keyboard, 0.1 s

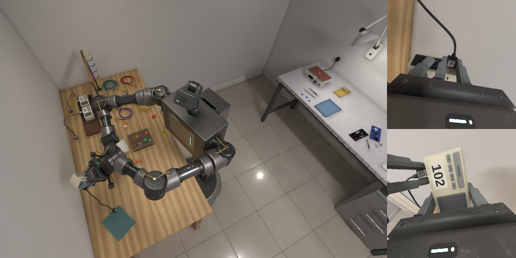R -554 1139 407, -58 23 -78, -79 8 61, 70. L -528 1088 356, -75 54 -38, -40 -83 -38, 22. Base. Camera 1450, 3 83 55, 100 -3 0

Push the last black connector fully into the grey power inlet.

R> a4 w2 e1 x10 L> d1 r1 s2 x22
